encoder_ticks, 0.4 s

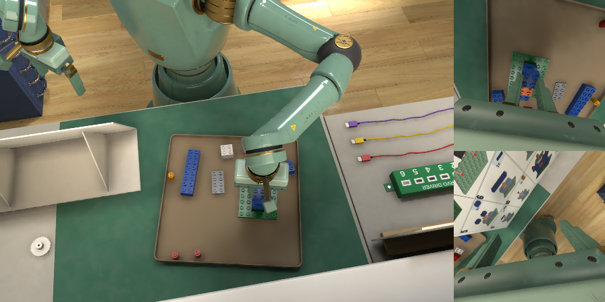R joints 133 13 -100 94 -95 103 -134, 475 -5 217, 0 0 -100, 0 -100 0, 110. L joints 121 87 -104 99 127 -112 74, 444 524 99, 0 0 -100, 44 -90 0, 25. Torso joints 200. Base. Camera 790 671 978, -40 -27 -88, -52 86 -2
3559,2191,914,3116,966,3222,519,110,3422,3042,864,3174,3493,779,2886,25,200,0,0,2048

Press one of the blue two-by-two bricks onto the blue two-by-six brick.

3559,2191,914,3116,966,3222,520,110,3405,3048,857,3179,3469,814,2869,0,200,0,0,2048
